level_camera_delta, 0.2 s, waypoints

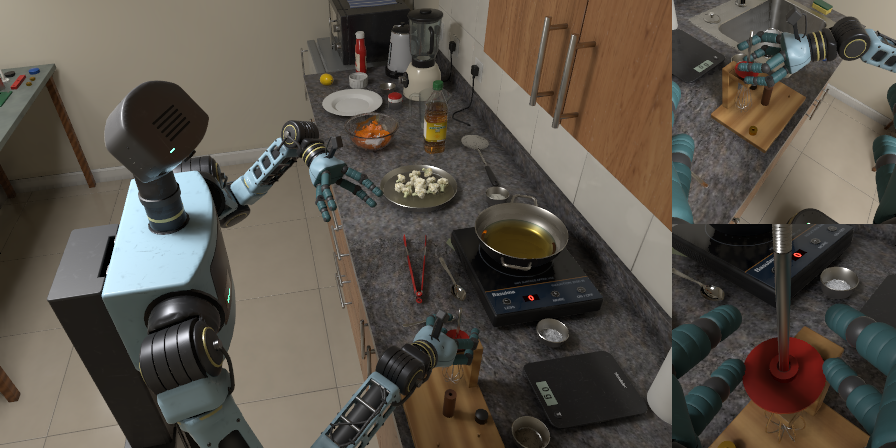R 205 887 729, 62 39 68, 74 0 -68, 46, tips 19 -31 131, 19 31 131, -19 32 131, -19 -32 131. L -5 686 930, 52 37 -77, -76 -22 -62, 112, tips 19 66 131, 19 -66 131, -19 -66 131, -19 66 131. Base. Camera 1082, -4 62 78, 100 6 0

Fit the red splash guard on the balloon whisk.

R500505500500500500501t500500500i500501500m500488497r500514497 L500500500 B500500500
